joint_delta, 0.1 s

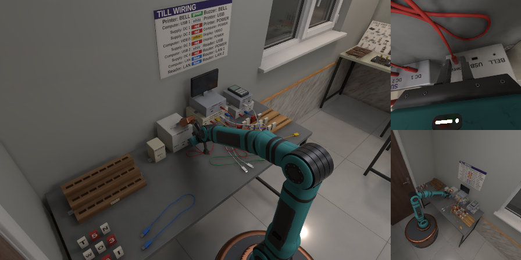R joints -11 -3 122 12 20 -16, 714 139 838, 63 19 -75, -29 96 0, 22. Camera -261 519 1807, 71 -29 -64, -38 -93 0

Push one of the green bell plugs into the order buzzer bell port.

R501497502502499498500
